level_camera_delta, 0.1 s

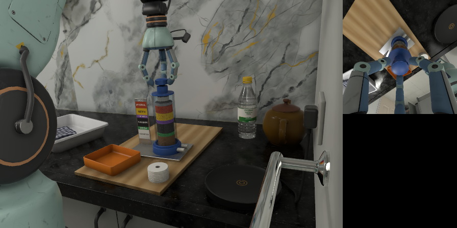R -38 122 803, 0 100 -1, -16 -1 -99, 47, tips 0 -31 147, 27 16 147, -27 16 147. Base. Camera 369, -2 28 96, 100 7 0

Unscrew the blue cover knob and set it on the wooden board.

R500500500500500500493t500506500i495497500m505497500
